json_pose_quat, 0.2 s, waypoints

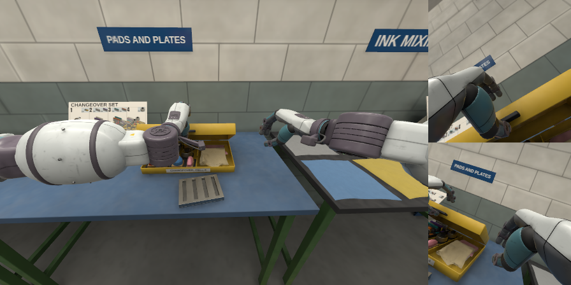R 731 -191 1064, 51 34 -79, 81 12 58, 25, tips 21 35 153, 30 81 154, 6 81 155. L 825 118 1083, 82 2 -57, -57 -2 -82, 65, tips 21 -11 152, 30 -96 155, 6 -97 155. Base. Camera 258 0 1300, 88 0 -48, 0 -100 0
{"right": {"position": [0.731, -0.191, 1.064], "rotation": [0.103, 0.586, 0.743, 0.307], "gripper": 0.025, "thumb": [0.021, 0.035, 0.153], "index": [0.030, 0.081, 0.154], "middle": [0.006, 0.081, 0.155]}, "left": {"position": [0.825, 0.118, 1.083], "rotation": [0.330, -0.636, 0.619, -0.322], "gripper": 0.065, "thumb": [0.021, -0.011, 0.152], "index": [0.030, -0.096, 0.155], "middle": [0.006, -0.097, 0.155]}, "base": [0.000, 0.000, 0.000]}

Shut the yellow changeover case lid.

{"right": {"thumb": [0.021, 0.035, 0.154], "index": [0.030, 0.081, 0.155]}, "left": {"position": [0.826, 0.118, 1.083], "rotation": [0.338, -0.631, 0.615, -0.331], "gripper": 0.064, "thumb": [0.022, -0.014, 0.152], "index": [0.030, -0.097, 0.155]}}
